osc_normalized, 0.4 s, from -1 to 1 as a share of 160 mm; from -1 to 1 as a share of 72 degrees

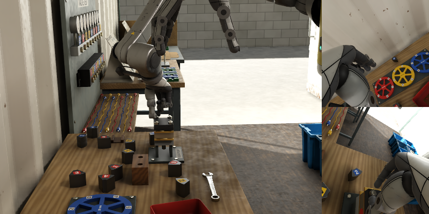R 569 -252 974, 0 0 -100, -40 -92 0, 9, tips 17 33 122, 18 69 124, 7 47 80, -11 43 71. L 499 343 1265, 0 0 -100, -100 0 0, 104, tips 9 10 133, 25 -112 135, 6 -113 135, -11 -113 131. Base. Camera 570 1071 1349, -1 -97 -25, -100 2 -2

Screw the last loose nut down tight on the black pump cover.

[0.004, 0.000, 0.005, 0.000, 0.001, 0.005, 0.89, 0.004, 0.017, 0.000, 0.003, -0.018, 0.000, 0.000, 0.000, 0.000, 0.000, 0.000, 0.000, 0.001, -0.002, 0.000, 0.000, 0.000, 0.000, -1.00, 0.000, 0.000, 0.000, 0.000, 0.000, 0.000, 0.000, 0.000, 0.000, 0.000, 0.000, 0.000, 0.000, 0.000, 0.000]
